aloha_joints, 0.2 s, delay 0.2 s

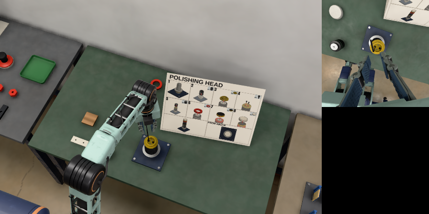R joints 5 11 -10 95 1 73 141, 465 -109 259, 0 -2 -100, 41 -91 1, 28. Torso joints 304. Base. Camera -153 -289 1614, 47 10 -88, 20 -98 0
[0.089, 0.195, -0.171, 1.666, 0.017, 1.283, 2.456, 0.20, 0.304, 0.000, 0.000, 0.000]

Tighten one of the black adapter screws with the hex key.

[0.096, 0.194, -0.177, 1.666, 0.034, 1.280, 2.472, 0.20, 0.304, 0.000, 0.000, 0.000]
